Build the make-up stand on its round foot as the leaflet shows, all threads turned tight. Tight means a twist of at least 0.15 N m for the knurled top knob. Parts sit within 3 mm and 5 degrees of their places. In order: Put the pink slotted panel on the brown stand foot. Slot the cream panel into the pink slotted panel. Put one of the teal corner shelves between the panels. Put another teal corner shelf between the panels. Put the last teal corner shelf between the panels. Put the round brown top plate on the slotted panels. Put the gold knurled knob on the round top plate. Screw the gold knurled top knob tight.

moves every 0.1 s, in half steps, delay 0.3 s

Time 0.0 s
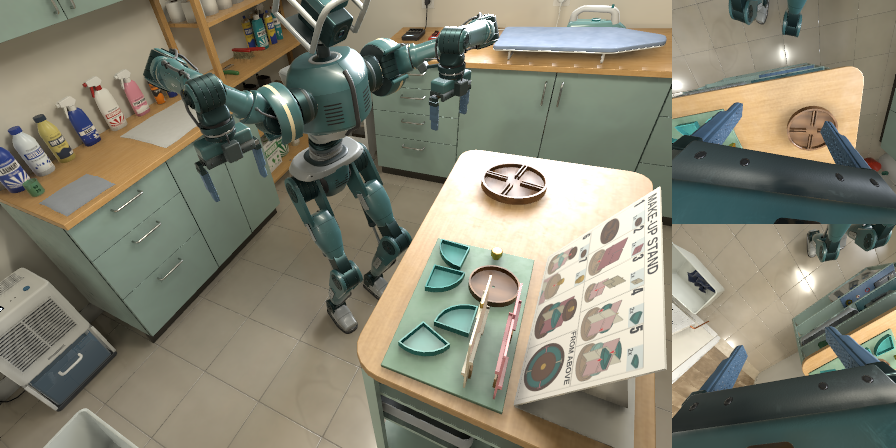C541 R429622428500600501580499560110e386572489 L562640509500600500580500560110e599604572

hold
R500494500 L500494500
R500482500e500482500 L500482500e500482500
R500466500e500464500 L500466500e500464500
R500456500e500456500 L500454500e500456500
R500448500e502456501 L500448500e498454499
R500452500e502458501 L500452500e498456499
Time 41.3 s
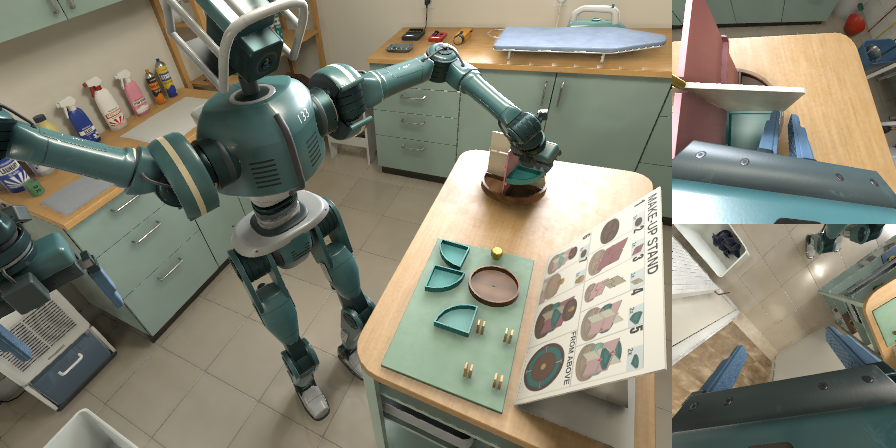C541 R396602326500600501579499561110e352552387 L625674485549581531559494420014e558605527

L482484469500504500500
L470480447500508500500
L460478430500514500500
L450480421502520501500
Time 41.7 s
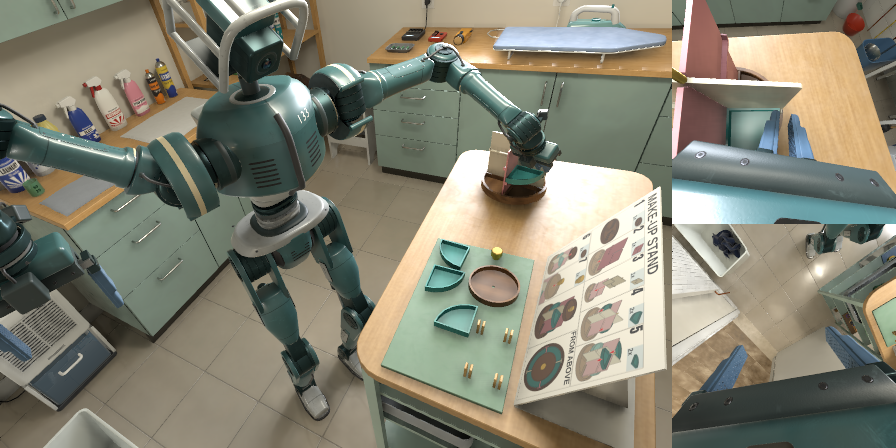C541 R396602326500600501579499561110e352552387 L623673482550581530558494419014e558605526

L445486417502524501500
L442492416502524501500
L440494415501522503503e518486456
L440498415499522502500e519482447
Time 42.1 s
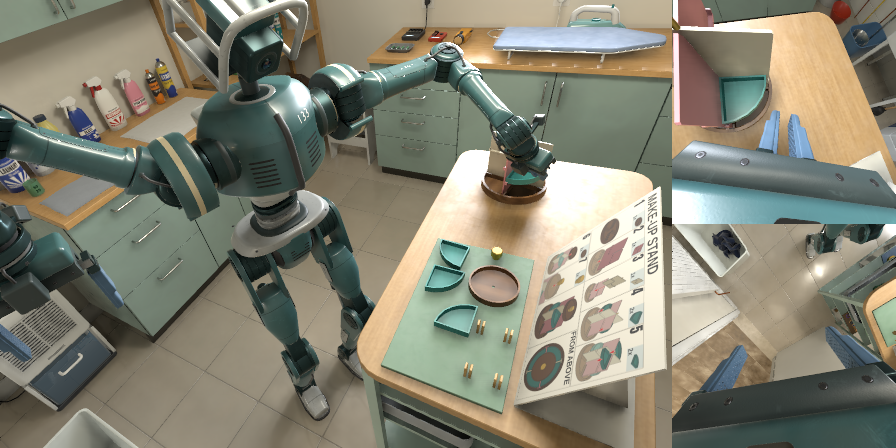C541 R396602326500600501579499561110e352552387 L614668467553581524548495412014e560604523

L439502417500524500500
L436504418502524501500
L436506418502524501500
L436510418502524501500
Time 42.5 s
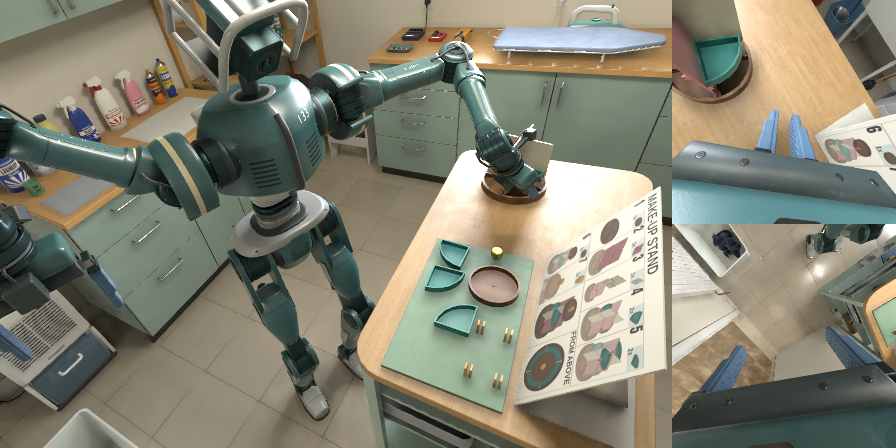C541 R396602326500600501579499561110e352552387 L600668448556581515532496405017e564601513

L436510418499524502500e509496424
L434512417499524502500e505494418
L434514419502524501500
L436518420502524501500
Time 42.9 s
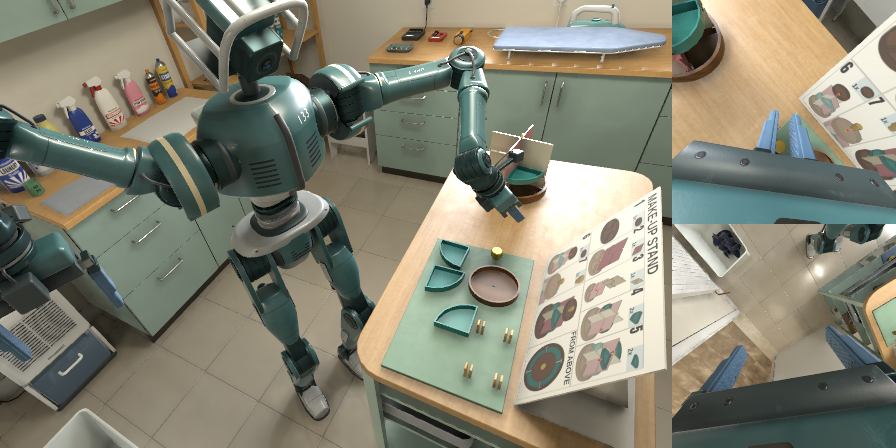C541 R396602326500600501579499561110e352552387 L586669430558581506514497401017e568600498

L436520420500524500500
L435524422500524500500e488508417
L436528424500524500500e482510417
L437534427500522500500e480520423
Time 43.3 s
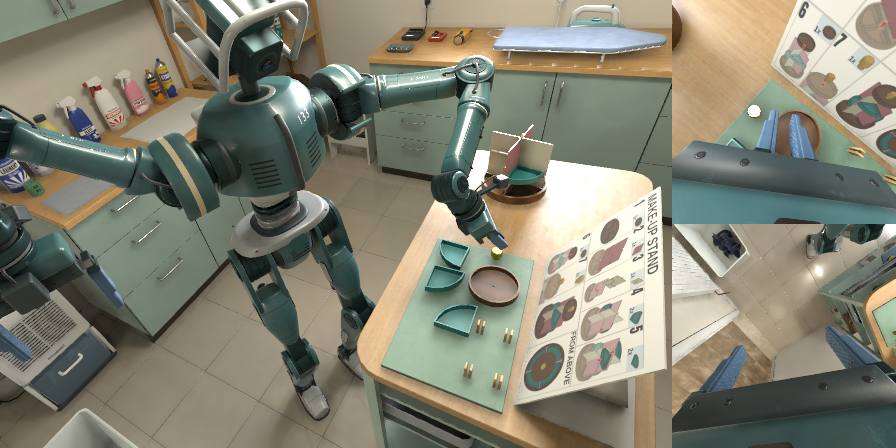C541 R396602326500600501579499561110e352552387 L570673410558581494493498400017e568601476

L441540433502520501500e478526433
L456538450500516500500e480522449
L473534470500508500500e484522465
L487524484500504500500e490516481
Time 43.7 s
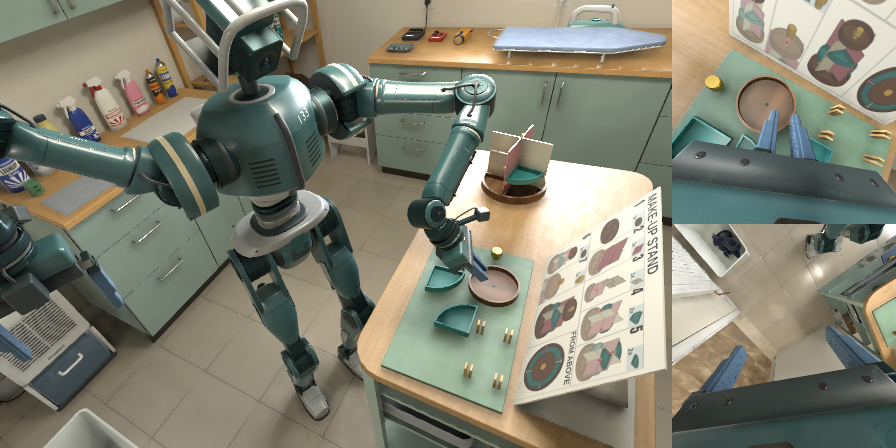C541 R396602326500600501579499561110e352552387 L558679395557581487478499402017e565603462

L492514493e494508489
L496508498
L498504499
hold
